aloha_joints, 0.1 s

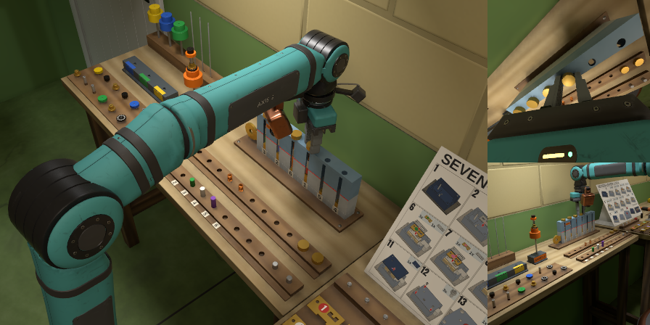R joints 8 3 93 0 84 -149, 684 -86 137, 0 0 -100, -62 -78 0, 24. Camera -64 -468 885, 57 44 -70, 60 -80 -1
[0.138, 0.052, 1.616, 0.002, 1.470, -2.607, 0.22]

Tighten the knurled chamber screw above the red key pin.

[0.139, 0.051, 1.618, 0.002, 1.469, -2.043, 0.14]
